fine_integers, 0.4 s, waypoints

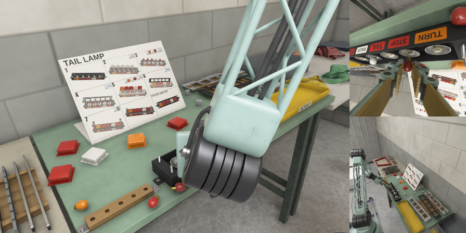R 666 71 69, 18 -85 -49, 98 20 0, 20. Base. Camera 606 619 444, 19 -86 -46, -98 -19 -5
66578,7081,6903,13859,17008,-8031,1976,0,0,0

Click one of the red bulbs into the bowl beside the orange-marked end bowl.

66561,7053,6166,13784,16988,-8067,1503,-2,2,0
